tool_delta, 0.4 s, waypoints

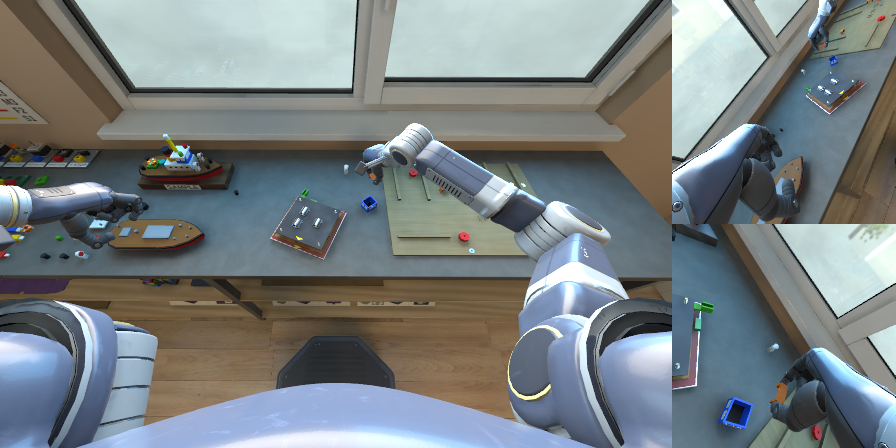R 114 527 508, 10 99 7, -42 -2 91, 13, tips 15 28 124, 15 67 125, 7 45 62, -10 43 56, -22 42 51. L -419 398 241, 1 100 0, -48 0 -88, 21, tips 17 -22 107, 17 -72 108, 6 -43 74, -10 -40 66, -21 -39 60. Base. Head 0 57. Camera 630, 0 84 54, 100 0 0

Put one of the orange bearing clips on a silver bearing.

R649509482492494451487t500510498i501489497m500499501r500500500l501499501 L500500500500500500501t500500500i500500500m500500501r500500500l500501499 B500500500
